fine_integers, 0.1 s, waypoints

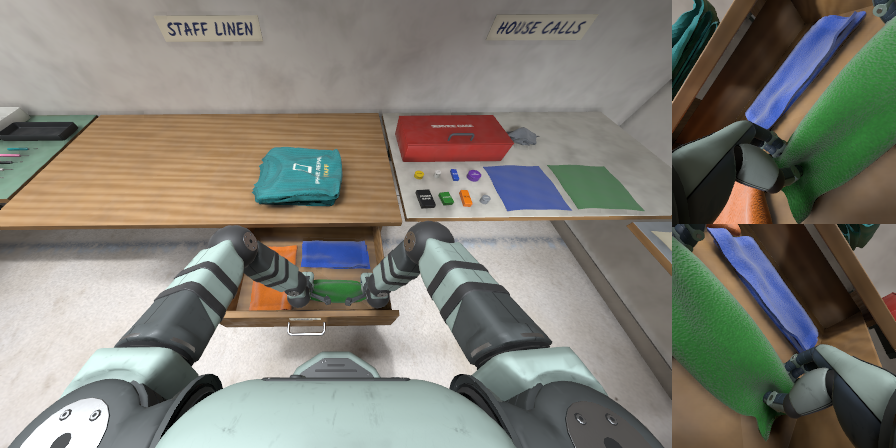R 423 -107 659, -7 0 -100, 100 2 -7, 17, tips 14 24 105, 18 54 105, 3 53 105, -10 52 102. L 427 98 659, -5 0 -100, -100 -1 5, 13, tips 14 -27 104, 17 -53 105, 3 -52 105, -10 -53 102. Base. Head 0 55. Camera 123 1 1517, 57 0 -82, 0 -100 0
42310,-10726,65871,-21674,-22024,723,1653,1362,2412,10474,1796,5389,10517,334,5259,10476,-1046,5220,10182,42724,9808,65912,22035,-21866,-582,1261,1409,-2732,10398,1723,-5273,10545,350,-5234,10490,-1023,-5254,10183,0,0,0,8,9587

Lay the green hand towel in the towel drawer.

42110,-10926,65471,-21669,-22005,818,2672,1155,1960,10462,1681,5913,10505,351,5989,10568,-1051,5897,10186,42474,9969,65364,22013,-21852,-695,2800,1106,-1807,10501,1834,-5857,10530,367,-5946,10581,-1025,-5800,10190,5,-74,0,8,9563
